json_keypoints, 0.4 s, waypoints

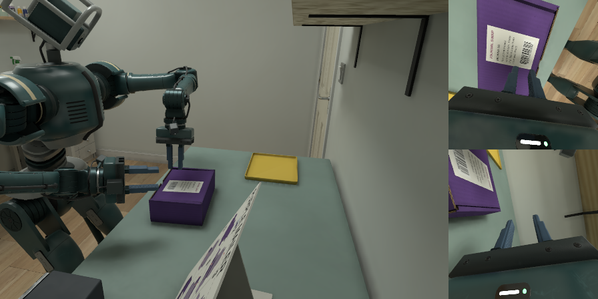R 420 -183 166, 88 46 -7, 8 1 100, 40. L 411 -4 128, 1 -13 -99, -100 -8 0, 22. Base. Camera 742 -850 523, -19 92 -35, 98 21 2
{"right": {"points": [313.7, -238.0, 175.0, 417.6, -183.2, 136.3, 422.2, -182.3, 196.0]}, "left": {"points": [409.2, 12.0, 247.0, 389.8, -5.4, 128.0, 431.4, -2.0, 128.1]}, "base": [0.0, 0.0, 0.000]}

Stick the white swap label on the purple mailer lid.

{"right": {"points": [314.1, -237.7, 173.0, 418.4, -183.3, 130.3, 422.8, -182.2, 200.5]}, "left": {"points": [412.0, 118.5, 269.1, 373.4, 90.5, 151.9, 453.4, 97.2, 151.5]}, "base": [0.0, 0.1, 0.000]}
